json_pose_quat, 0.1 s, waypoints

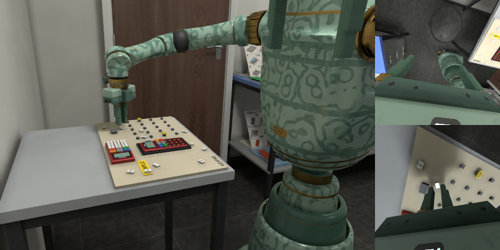R 557 -349 42, 0 0 -100, -81 -58 0, 17. L 431 344 350, 0 0 -100, 0 -100 0, 110. Base. Camera 720 652 372, -36 -87 -33, -93 38 2
{"right": {"position": [0.557, -0.349, 0.042], "rotation": [0.000, 0.890, -0.456, -0.001], "gripper": 0.017}, "left": {"position": [0.431, 0.344, 0.350], "rotation": [0.000, 1.000, 0.001, -0.001], "gripper": 0.110}, "base": [0.000, 0.000, 0.000]}

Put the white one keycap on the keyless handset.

{"right": {"position": [0.558, -0.351, 0.025], "rotation": [0.001, 0.889, -0.457, 0.000]}, "left": {"position": [0.431, 0.345, 0.350], "rotation": [0.000, 1.000, 0.000, 0.000]}}
